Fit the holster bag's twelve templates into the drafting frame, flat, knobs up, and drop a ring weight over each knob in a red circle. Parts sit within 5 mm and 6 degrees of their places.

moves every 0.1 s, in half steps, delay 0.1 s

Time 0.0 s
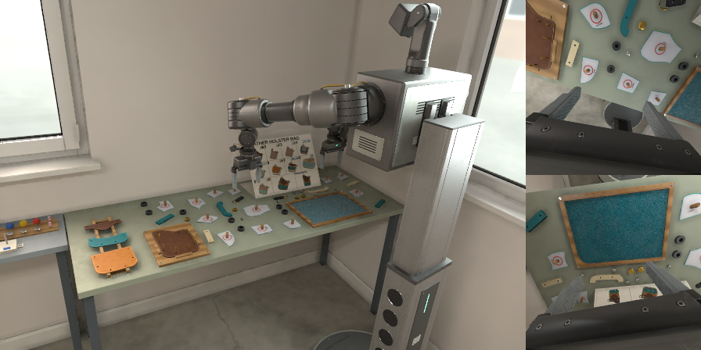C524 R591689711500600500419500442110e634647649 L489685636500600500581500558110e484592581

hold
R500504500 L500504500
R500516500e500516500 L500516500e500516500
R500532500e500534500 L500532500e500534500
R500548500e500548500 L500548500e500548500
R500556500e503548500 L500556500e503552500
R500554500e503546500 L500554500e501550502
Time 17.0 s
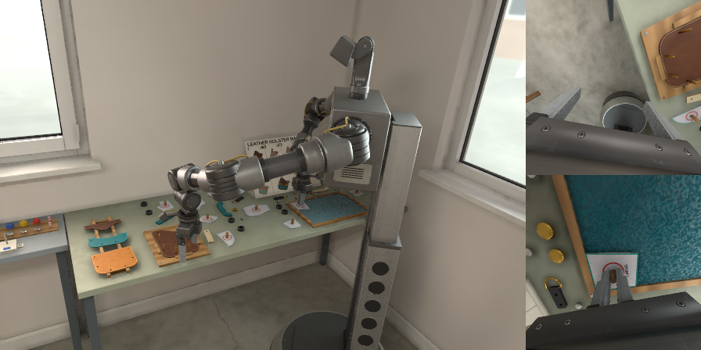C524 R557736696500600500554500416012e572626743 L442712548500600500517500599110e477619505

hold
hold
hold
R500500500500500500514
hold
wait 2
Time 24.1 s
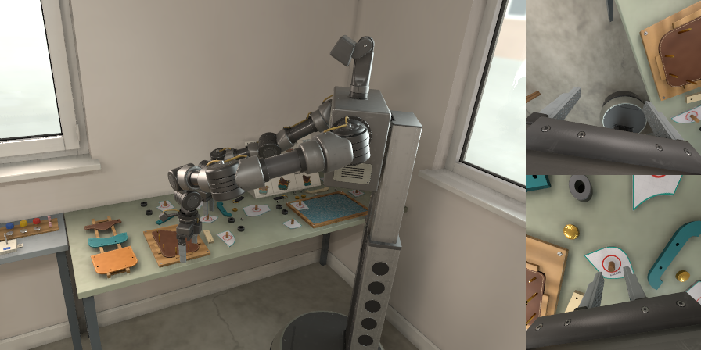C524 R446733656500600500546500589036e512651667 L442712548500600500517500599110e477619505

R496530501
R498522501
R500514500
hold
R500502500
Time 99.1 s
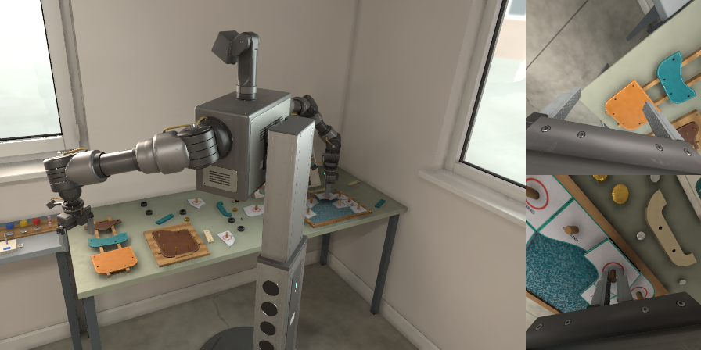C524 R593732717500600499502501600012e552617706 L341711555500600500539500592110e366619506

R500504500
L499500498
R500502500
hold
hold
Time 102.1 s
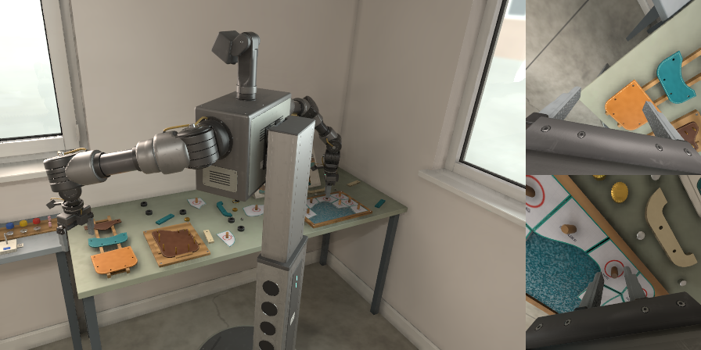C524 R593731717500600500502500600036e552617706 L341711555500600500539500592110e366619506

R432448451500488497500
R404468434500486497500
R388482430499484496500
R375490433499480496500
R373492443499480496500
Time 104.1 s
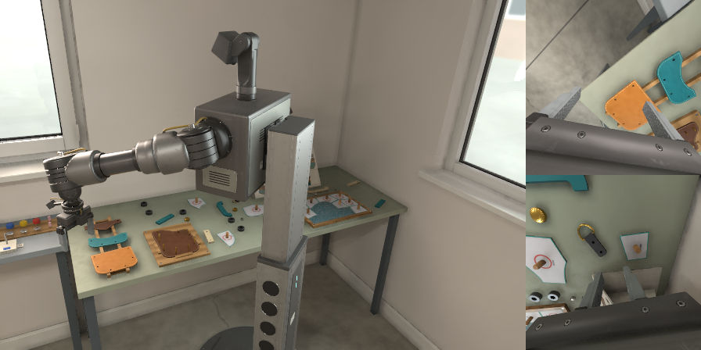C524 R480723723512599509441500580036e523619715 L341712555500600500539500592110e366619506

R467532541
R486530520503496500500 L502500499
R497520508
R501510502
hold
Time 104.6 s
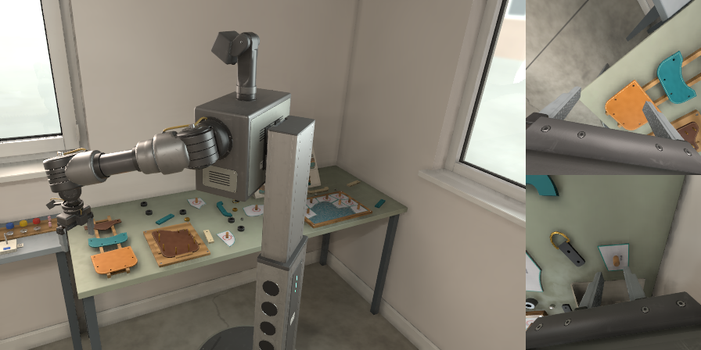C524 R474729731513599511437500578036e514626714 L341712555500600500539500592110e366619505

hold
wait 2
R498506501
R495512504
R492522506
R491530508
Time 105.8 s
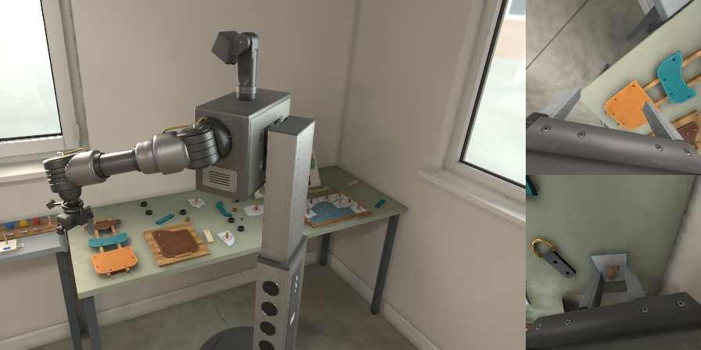C524 R472738733513599511437500578036e510632712 L341712555500600500539500592110e366619505

hold
hold
R500500500500500500464
hold
hold
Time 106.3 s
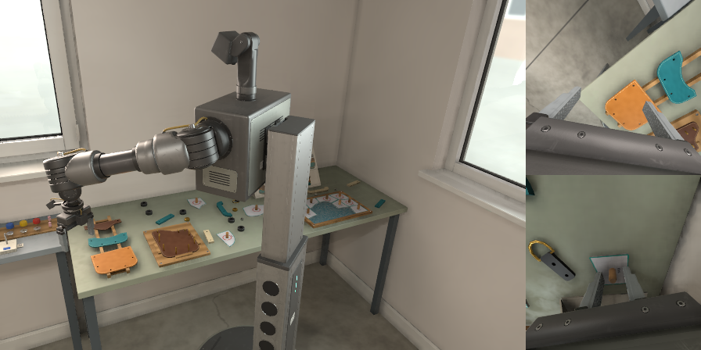C524 R472739732513599511437500578027e509633712 L341712555500600500539500592110e366619505

R500500500
hold
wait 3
R500490500
R502478499
R503450492500506500500
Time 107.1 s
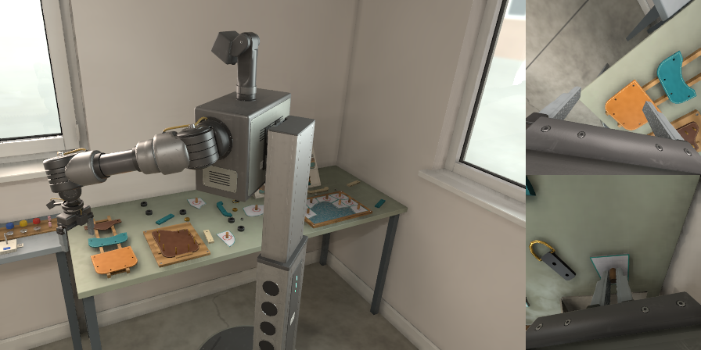C524 R472738732513599511437500578012e509632712 L341712555500600500539500592110e366619505

R507430478500512500500
R515428453500528500500
R526442425499544498500
R540466402499562498500
R556484389499576498500
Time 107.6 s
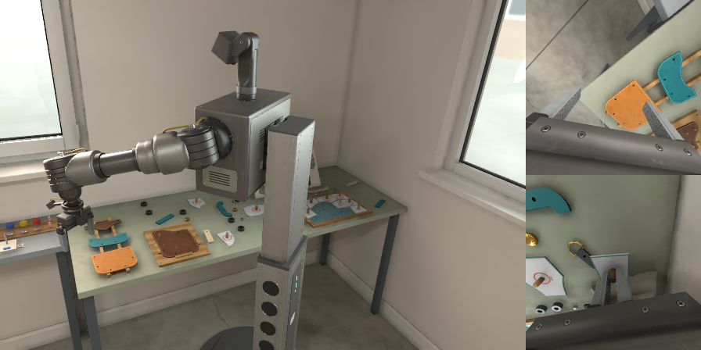C524 R475723721515599508456499590012e516625715 L341712555500600500539500592110e366619506

R573492385497588500500
R585492388498594501500
R597492398498596501500
R605492410497598500500
R614494424497600500500
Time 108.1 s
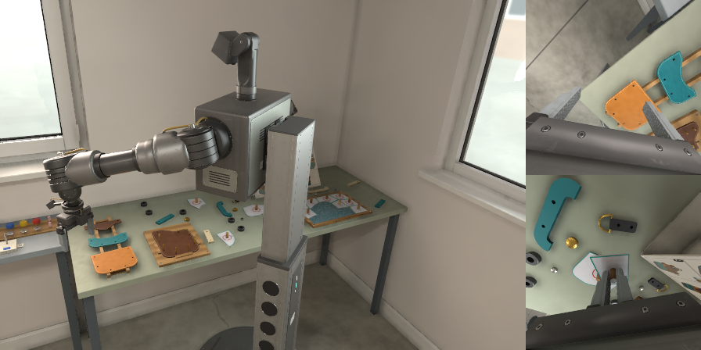C524 R495721696516599496529499596012e529619714 L341712555500600500539500592110e366619506

R617496434497598500500
R622498443498598501500
R623500450498596501500
R625504456500596500500
R627506460500596500500
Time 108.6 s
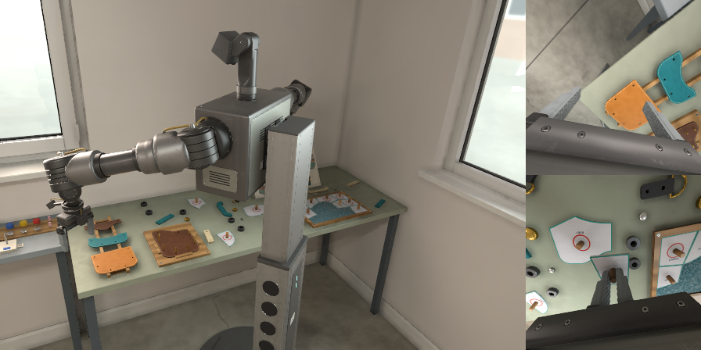C524 R524720681507599485590500544012e544600713 L341712555500600500539500592110e366619505

R628508465500596500500
R629508466501596502500
R628508462501594502500
R624508460501592502500
R615514457500588500500
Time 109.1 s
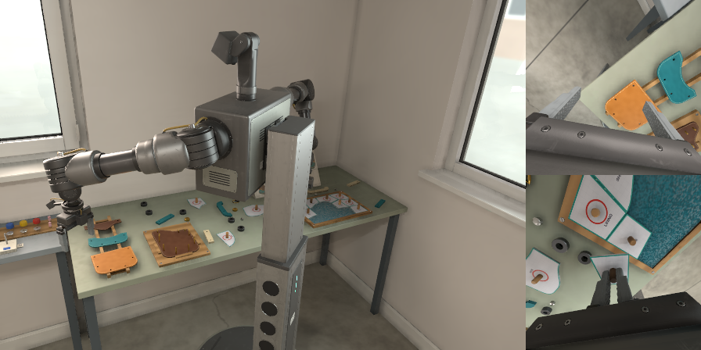C524 R554722671494599484593500464012e547597711 L341712555500600500539500592110e366619505

R600524457500580500500
R571542463500560500500
R546554474502540499500e525580468
R522546486502520499500e510558478
R506530495
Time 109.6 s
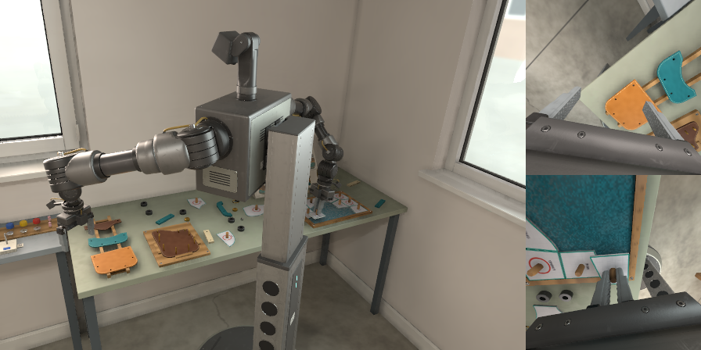C524 R574731663487598489562500422012e555617704 L341711555500600500539500592110e366619505

R500512500
R500506500500500500500
R500500500
hold
hold
hold
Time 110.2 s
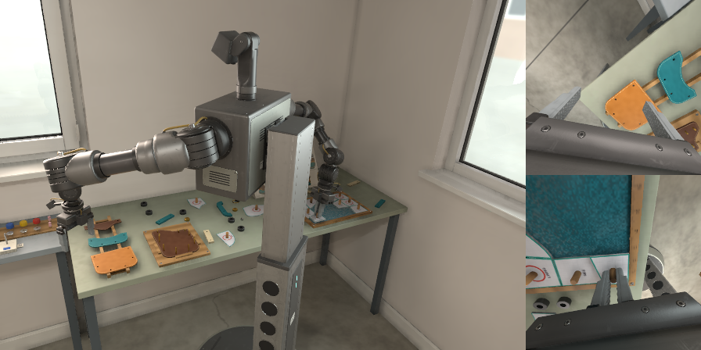C524 R574734663486599490561500421012e556621703 L341712555500600500539500592110e366619506

R500500500
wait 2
R499502498
R497504497
R496506498
R497506500
R500506500
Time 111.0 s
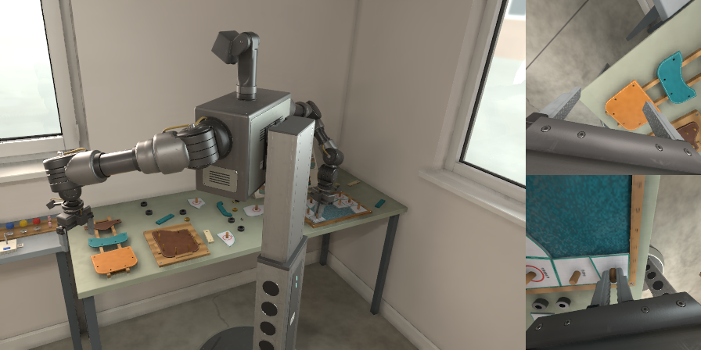C524 R574734662487599490561500421012e556622703 L341712555500600500539500592110e366619506

R500508500
R499506498
R497506497
R497504497
R497504497
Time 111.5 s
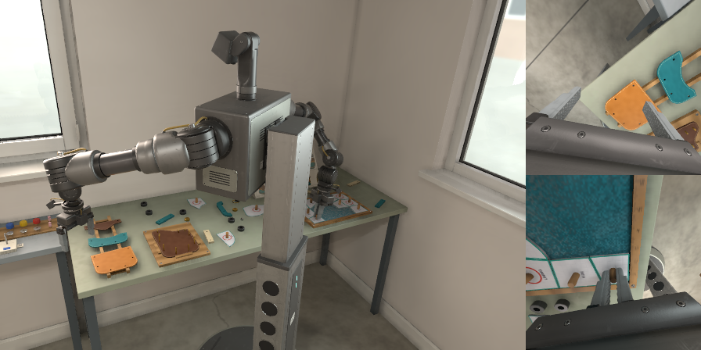C524 R573736662486599490561500421012e556623702 L341712555500600500539500592110e366619506

hold
hold
R499502498500500500514
R499500498
hold
hold
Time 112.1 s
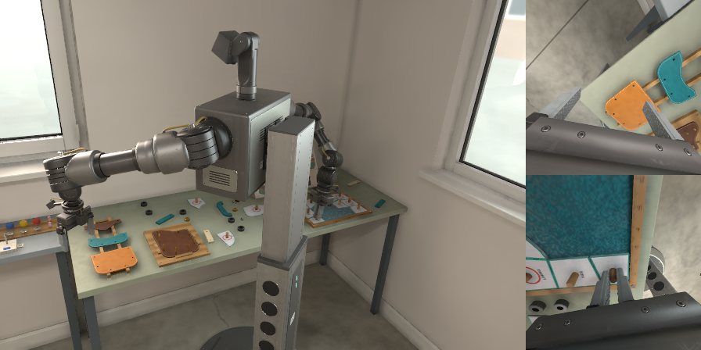C524 R573736662487599490561500421020e556623702 L341712555500600500539500592110e366619506

hold
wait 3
R500490500
R497476500500500500510
R488452495500498500500
R470436489498494501500
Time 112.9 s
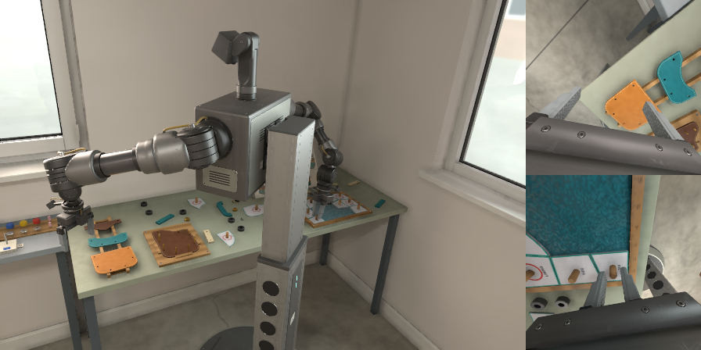C524 R572734662487599490561500421031e556622703 L341712555500600500539500592110e366619506

R438438479498488501500
R405454476498484504500
R377472476498480504500
R361482479495476504500
R352488484495474504500
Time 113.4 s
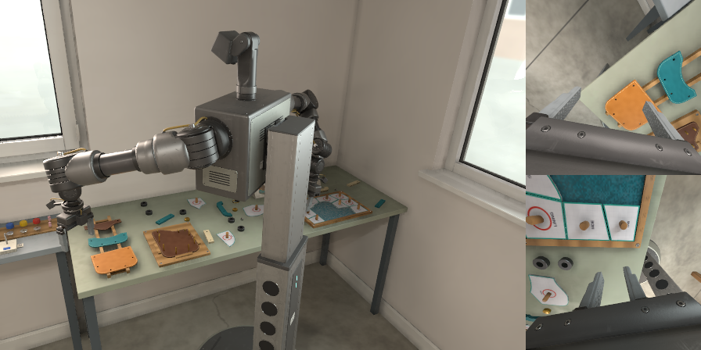C524 R552722657486598487570500429036e552610708 L341712555500600500539500592110e366619506

R352490487495474504500
R352492487495474504500
R352494484494474502500
R353498476494474502500
R356500467496474501500
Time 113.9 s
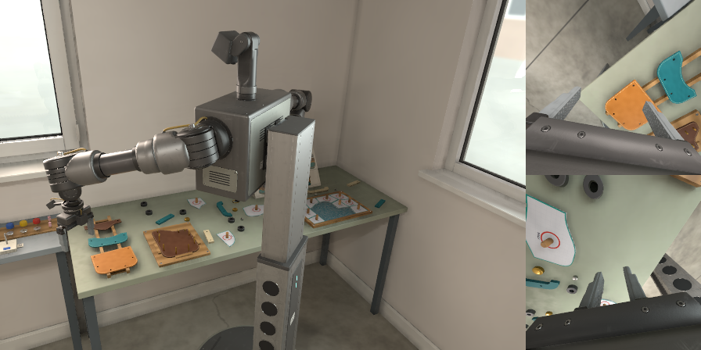C524 R515720653487597480584500446036e546608711 L341712555500600500539500592110e366619506

R362506452496474501500
R370508437496474501500e384618497
R382510417496474501500e354622486
R396510402497474500500
R415512391497478500500
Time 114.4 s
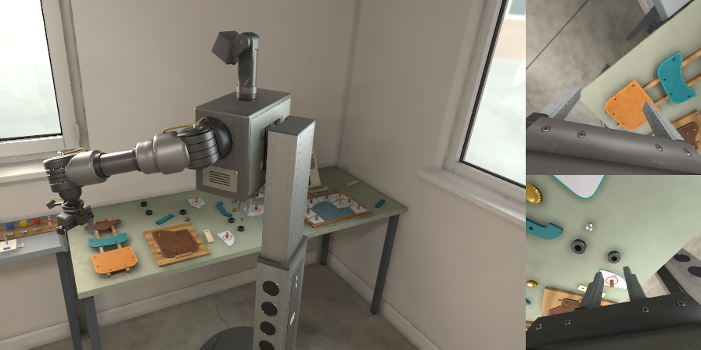C524 R483721638490596474594501466036e523632711 L341712555500600500539500592110e366619505

R436514394497482500500
R460522416497486500500
R478532443499490498500
R491530471
R498520488
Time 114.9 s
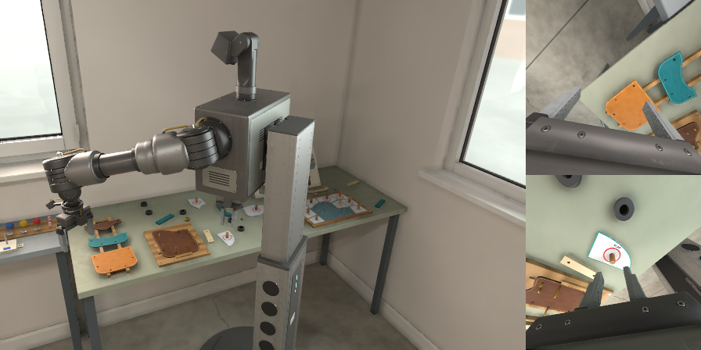C524 R470727618494596472597500478036e494653699 L341712555500600500539500592110e366619505

R500510497
hold
hold
hold
hold
R503512500
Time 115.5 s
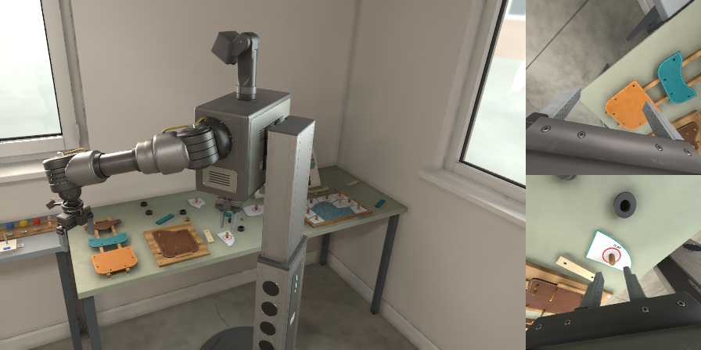C524 R470729617494596471598500478036e494655697 L341712555500600500539500592110e366619505

R504524502
R503538503
R503542503
R501538502
R500524500
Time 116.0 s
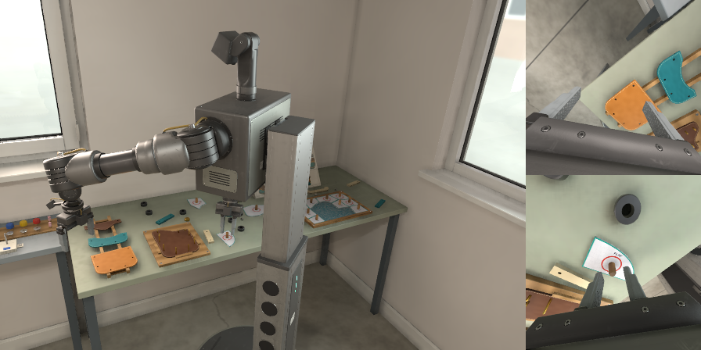C524 R471736618494596471598499478036e498657696 L341712555500600500539500592110e366619505

R500512500
hold
hold
R500500500500500500464
hold
hold
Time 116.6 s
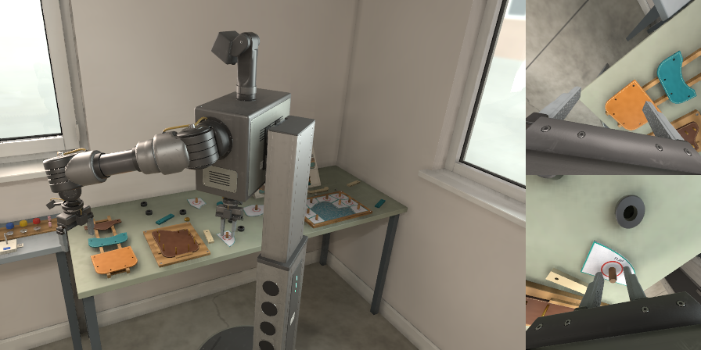C524 R471739618494596471598500478036e500658695 L341712555500600500539500592110e366619505

hold
hold
hold
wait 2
R500492500
R500480500
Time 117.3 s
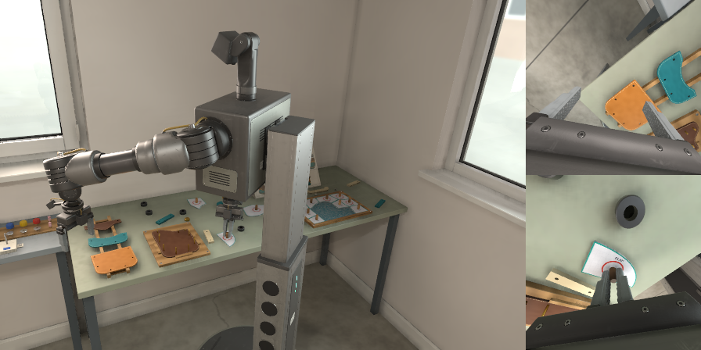C524 R471738618494596471598500478012e500658695 L341712555500600500539500592110e366619505

R504454507501498502500
R509434516500494500500
R521430540500488500500
R536442564500482500500
R560464588500474500500
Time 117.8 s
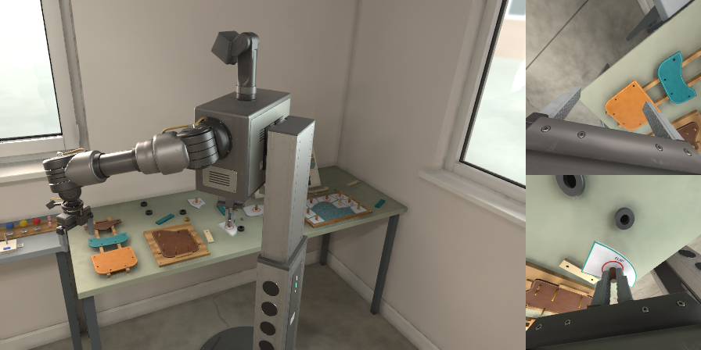C524 R473726623495596471599500483012e498652700 L341712555500600500539500592110e366619505

R579480601499466498500
R596488600499460498500
R609490594500458500500
R618492580500456500500
R628492570500454500500
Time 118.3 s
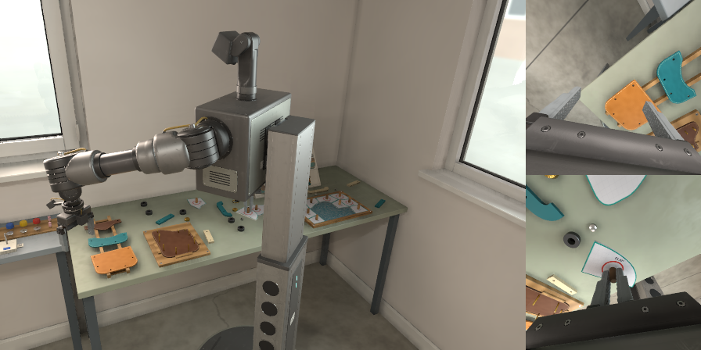C524 R495721646504596471599500514012e522630712 L341712555500600500539500592110e366619506

R635492556500454500500
R638494545500456500500
R642498537500456500500
R642502528500456500500
R643504523500456500500
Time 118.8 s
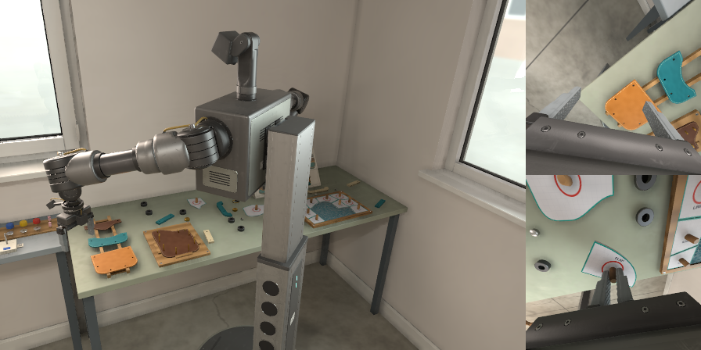C524 R529720658515595474587500550012e542609713 L341712555500600500539500592110e366619505

R644506521500456500500
R643506523501456502500
R646508523500454500500
R643508525500456500500
R637510528500456500500
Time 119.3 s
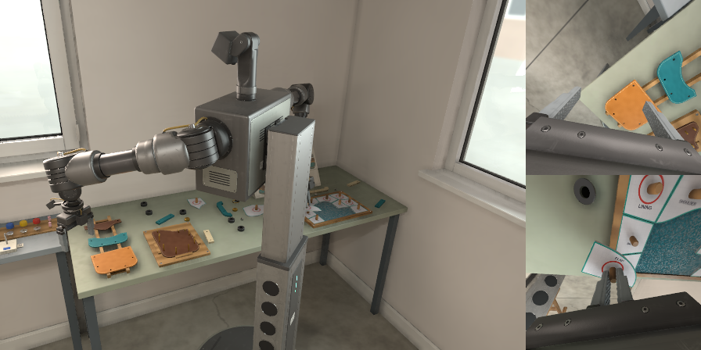C524 R564722664523595482562500578012e547601711 L341712555500600500539500592110e366619505

R624516531501460502500
R605526531501464502500
R579540525500474500500
R550550518500482500500e499560490
R525542510e496548493
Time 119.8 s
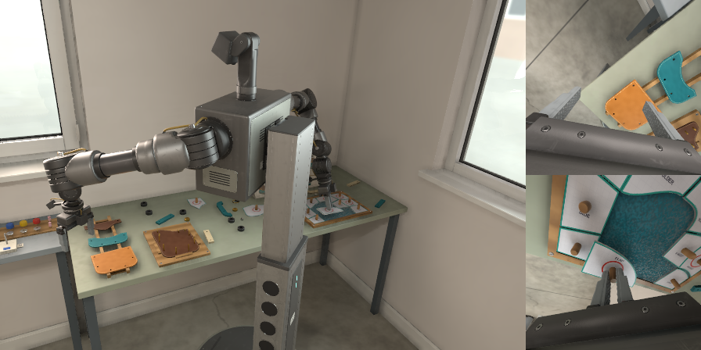C524 R591728671527596489537500593012e550609709 L341712555500600500539500592110e366619505

R505528506e496528495
hold
hold
hold
hold
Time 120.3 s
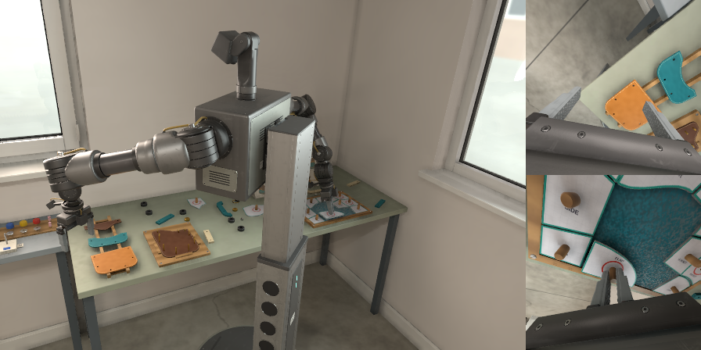C524 R592733672527596490535500594012e550615708 L341712555500600500539500592110e366619506

R500500500
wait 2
R499506498
R499510498
R499512498
R499510498
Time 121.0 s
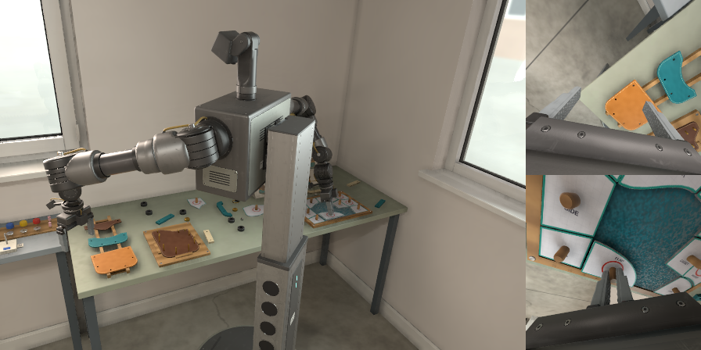C524 R592735672527596490535500594012e550616708 L341712555500600500539500592110e366619506

hold
R497504497
R499504496
hold
hold
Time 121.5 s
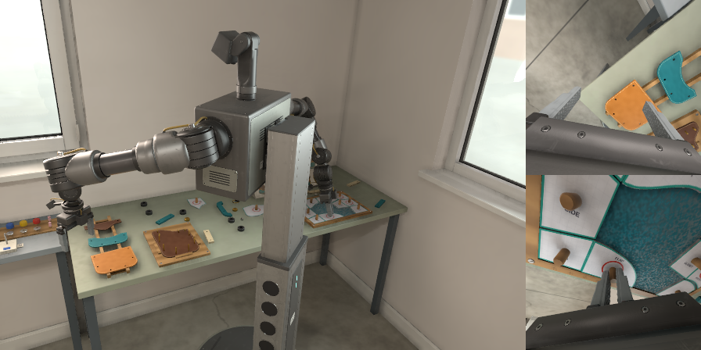C524 R592736671527596490535500594012e550618707 L341712555500600500539500592110e366619506

hold
R500500500500500500514
hold
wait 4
R500490500
R497478500500500500510
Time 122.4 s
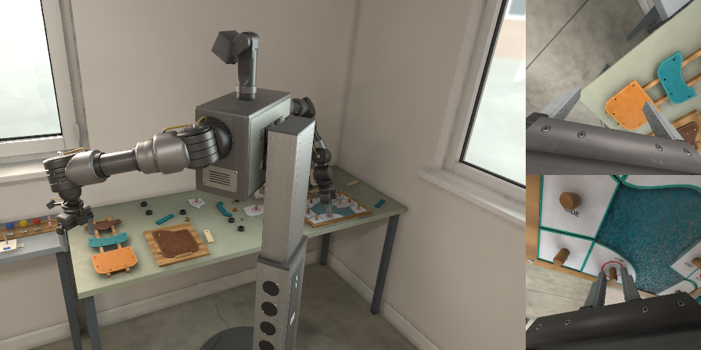C524 R592736671527596490535500594026e550618707 L341712555500600500539500592110e366619506

R486454502
R469436503501500502500
R437436509502500506500
R405452512503500510500
R377472516503500513500
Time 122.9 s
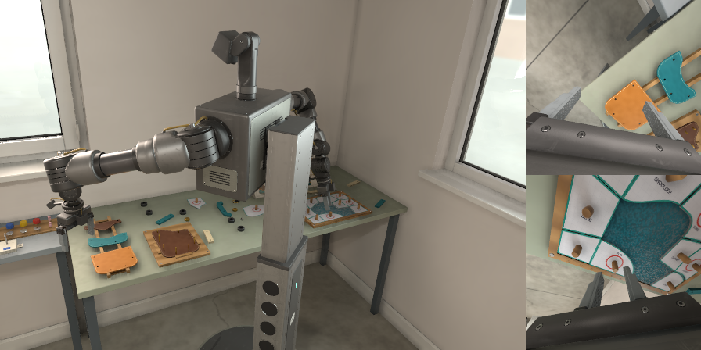C524 R586725672526596491535500594036e549606710 L341712555500600500539500592110e366619506

R364484519503500513500
R354492522503500513500
R351496522506500513500
R351500519506500513500
R351502519505500515500
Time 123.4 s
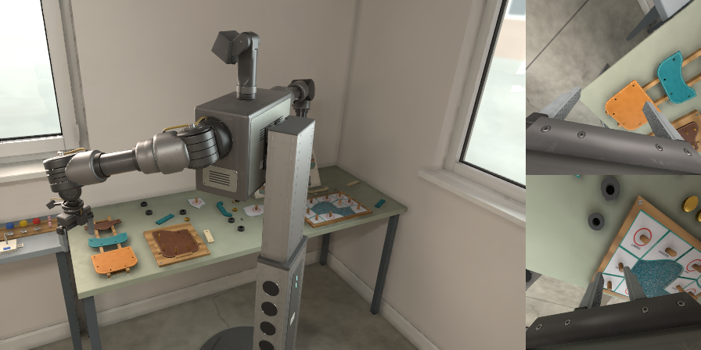C524 R553721676516599494535500594036e548596711 L341712555500600500539500592110e366619506

R351506519505500515500
R355510521503500513500
R365512518505500512500
R378516517505500512500
R410526511
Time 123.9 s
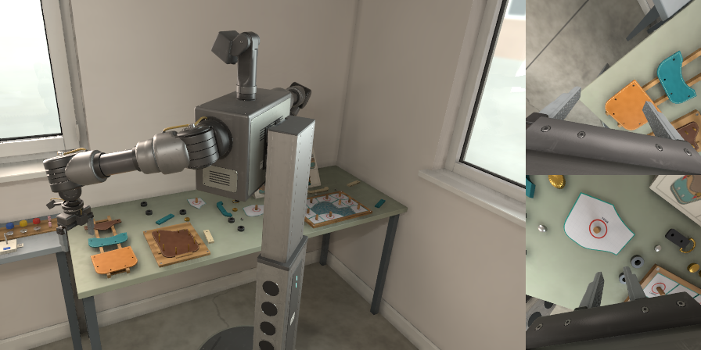C524 R517722681504600498535500594036e543604713 L341712555500600500539500592110e366619506

R441534508502500506500
R471530503
R490518501
R499508498
hold
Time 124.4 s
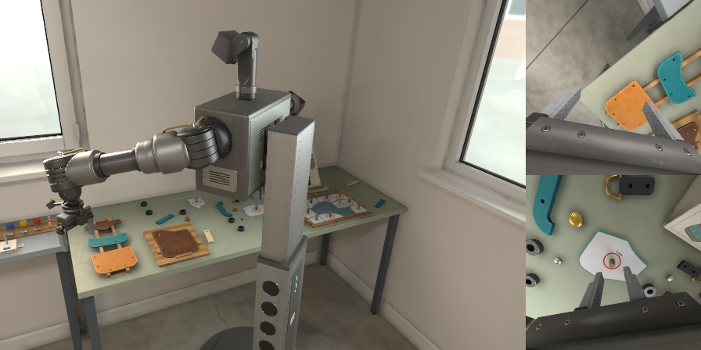C524 R503729683500600500534500594036e537614713 L341712555500600500539500592110e366619506

R500502500
hold
hold
hold
R497510503
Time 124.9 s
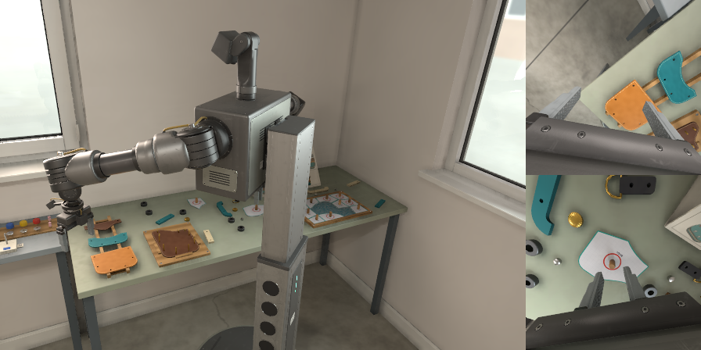C524 R503729683500600500534500594036e537614713 L341712555500600500539500592110e366619506

R493522504
R491538502
R494544502
R498536501
R500524500
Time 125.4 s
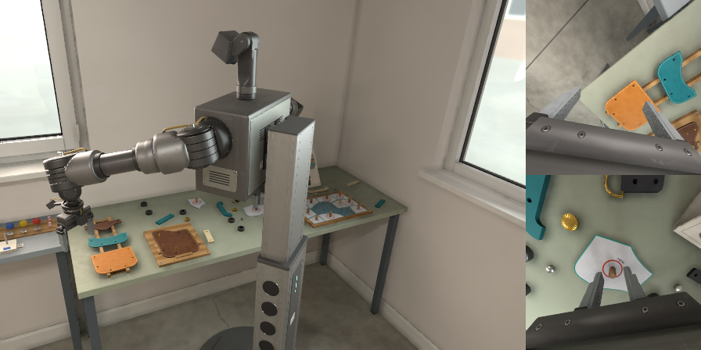C524 R502737684500600500535500594036e535619712 L341712555500600500539500592110e366619506

hold
R500504500
hold
R499500498500500500464
R499500498
R500502500
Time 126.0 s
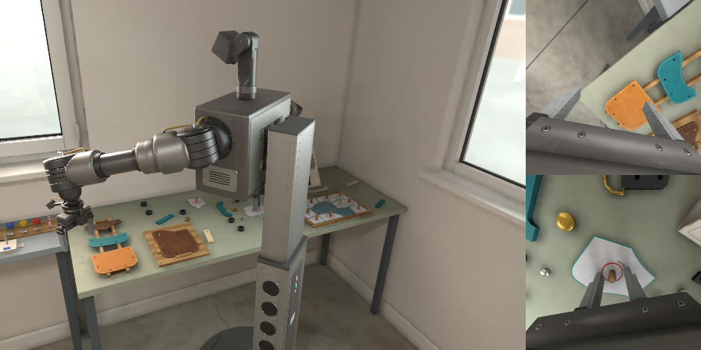C524 R502739684500600500534500594030e535622712 L341712555500600500539500592110e366619506

Re493498504
hold
hold
hold
hold
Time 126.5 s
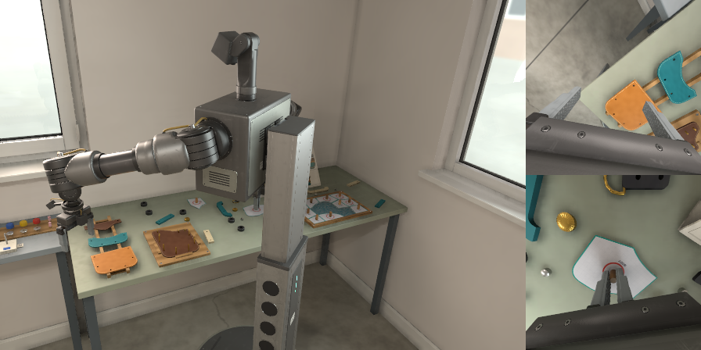C524 R502739684500600500534500594012e534621712 L341712555500600500539500592110e366619505

R500492500
R503478500500502500500
R508448501500508500500
R520426502500518500500
R539426503500538500500
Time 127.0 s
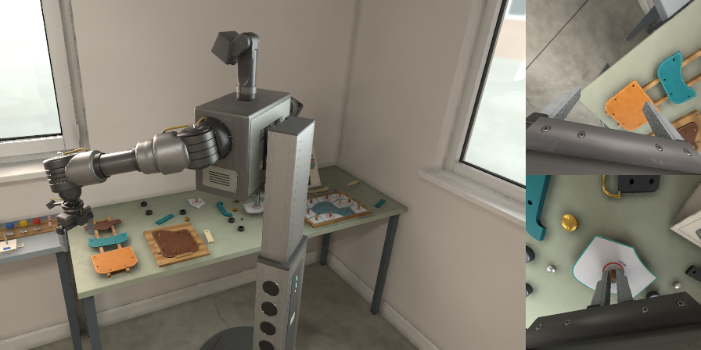C524 R503732684500600500538500593012e535618713 L341712555500600500539500592110e366619505

R559442505500560500500
R579466506500578500500
R590484510498588501500
R594494509498592501500
R596494510500594500500
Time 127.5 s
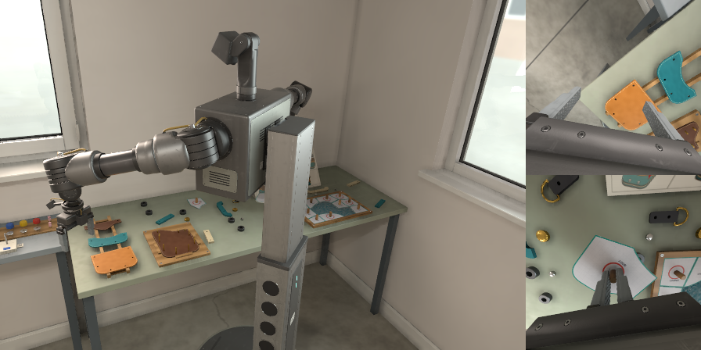C524 R520722686500600500583500556012e544601712 L341712555500600500539500592110e366619505

R594492509500592500500
R596494510500594500500
R593496510500592500500
R594498509500594500500
R594500509500592500500
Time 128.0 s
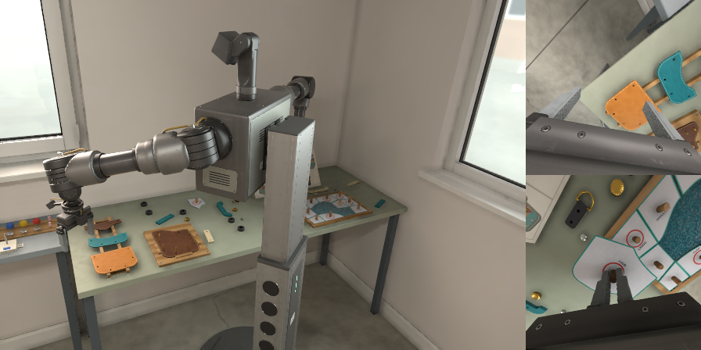C524 R543721688500600500598500479012e548592711 L341712555500600500539500592110e366619505

R596502510500594500500
R594506509500594500500
R594506509500594500500
R594506509500594500500
R594508509500592500500
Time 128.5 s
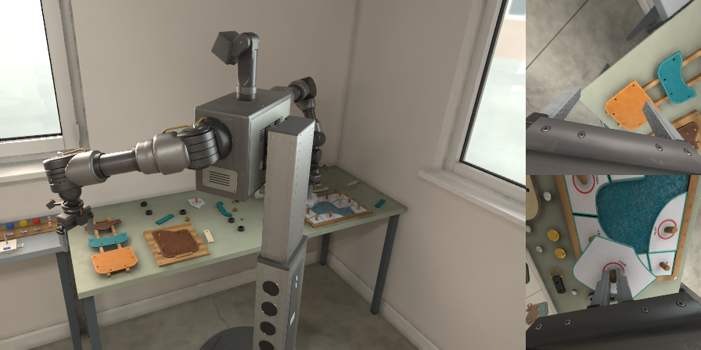C524 R566722691499600500553500415012e549595711 L341712555500600500539500592110e366619505

R589514508500588500500
R577524508502578499500
R561540506502562499500
R539552503500540500500
R520546502500520500500
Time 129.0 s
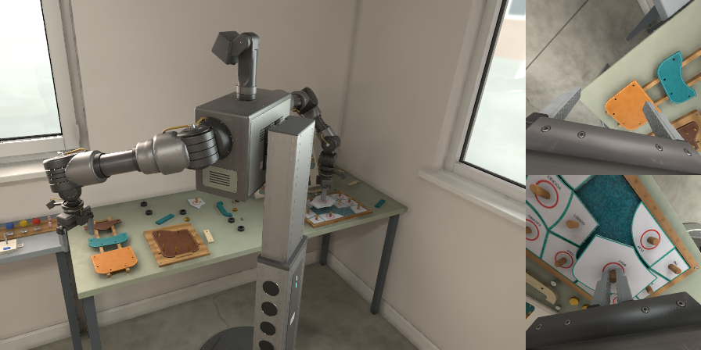C524 R585728692499600500491500400012e551608709 L341712555500600500539500592110e366619505

R508530501
R503512500502502499500
R500504500
hold
hold
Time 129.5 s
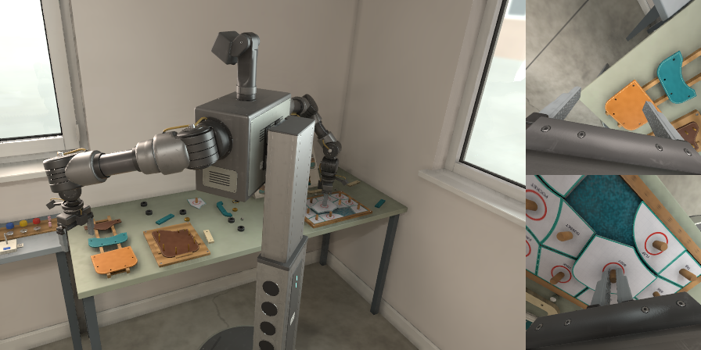C524 R587734693500600501485501401012e552615707 L341712555500600500539500592110e366619505

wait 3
R500500497500502500500
R502504496
R502506496
R500506497
R500506500
